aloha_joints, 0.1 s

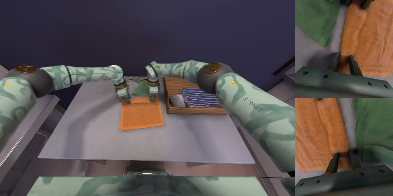R joints 92 -3 -123 45 -87 80 -76, 557 -29 816, -12 2 -99, 99 10 -12, 33. L joints 90 23 -111 70 125 -71 -23, 543 122 817, -9 -21 -97, -99 -10 12, 32. Torso joints 310. Base. Head 0 52. Camera 151 0 1339, 62 0 -79, 0 -100 0
[1.577, 0.407, -1.930, 1.219, 2.185, -1.242, -0.399, 0.29, 1.612, -0.058, -2.140, 0.779, -1.514, 1.401, -1.329, 0.30, 0.310, 0.000, 0.000, 0.000, 0.000, 0.908]

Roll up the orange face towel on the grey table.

[1.569, 0.399, -1.926, 1.197, 2.212, -1.267, -0.406, 0.26, 1.601, -0.070, -2.140, 0.744, -1.505, 1.427, -1.362, 0.27, 0.310, 0.000, 0.000, 0.000, 0.002, 0.907]
